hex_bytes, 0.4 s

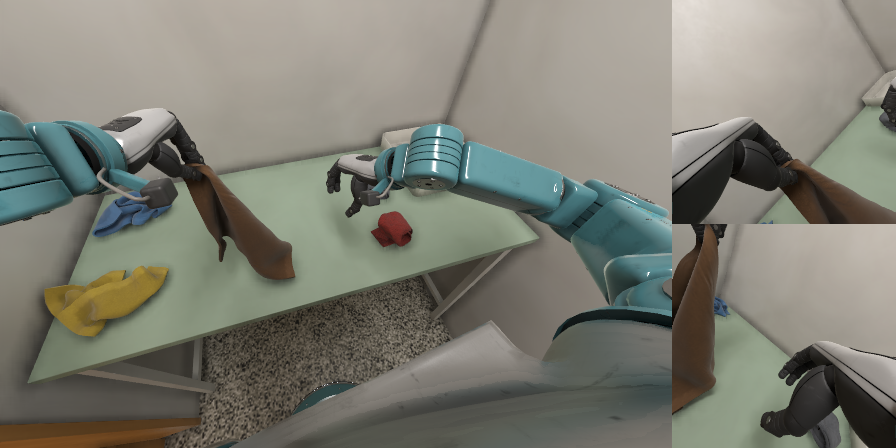R 11 366 351, -27 96 3, -48 -16 86, 52, tips 15 13 124, 21 81 126, 4 80 125. L -217 241 298, 5 92 40, 6 40 -92, 0, tips 14 -38 125, 21 -50 126, 5 -51 126. Base. Head -22 52. Camera 1357, 0 79 62, 100 0 0

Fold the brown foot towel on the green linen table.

78F8677FE7D3A0683675C8008008008008008008008008008476927119927EB8AAFFF800800800800800800800800800800800800800800
